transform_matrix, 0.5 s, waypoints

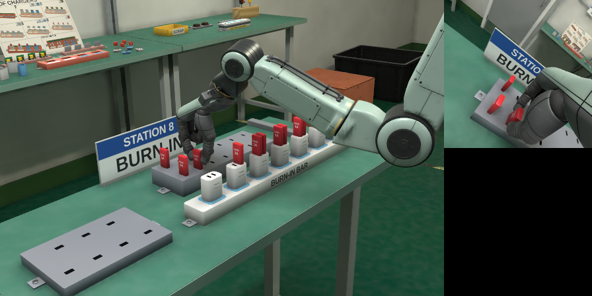R 649 -6 72, 0 0 -100, 95 -32 0, 10, tips 19 35 149, 21 75 151, 8 53 89, -14 48 79. Camera 119 976 540, 40 -84 -38, -91 -42 -3
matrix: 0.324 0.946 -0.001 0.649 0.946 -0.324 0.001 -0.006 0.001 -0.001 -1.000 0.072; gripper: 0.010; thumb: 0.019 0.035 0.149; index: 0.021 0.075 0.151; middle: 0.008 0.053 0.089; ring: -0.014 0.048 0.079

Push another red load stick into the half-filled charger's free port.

matrix: 0.323 0.946 -0.001 0.649 0.946 -0.323 0.001 -0.005 0.001 -0.002 -1.000 0.083; gripper: 0.000; thumb: 0.021 0.052 0.143; index: 0.024 0.059 0.145; middle: 0.008 0.053 0.083; ring: -0.014 0.049 0.074
